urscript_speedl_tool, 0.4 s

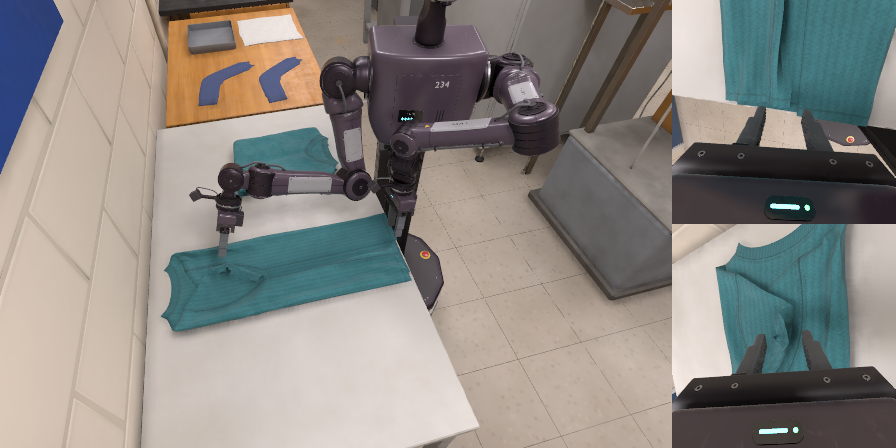R -325 909 681, -21 84 -50, -23 45 86, 45. L 164 905 753, -8 96 -27, -23 25 94, 45. Base. Camera 987, -1 76 65, 100 1 0

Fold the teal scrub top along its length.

speedl(in_tool([0.005, -0.036, -0.093, -0.28, 0.17, -0.11]), a=5) # right
rq_move(151) # right
speedl(in_tool([0.018, -0.018, -0.086, -0.23, 0.00, -0.03]), a=5) # left
rq_move(150) # left
set_base([0.000, 0.000, 0.000])
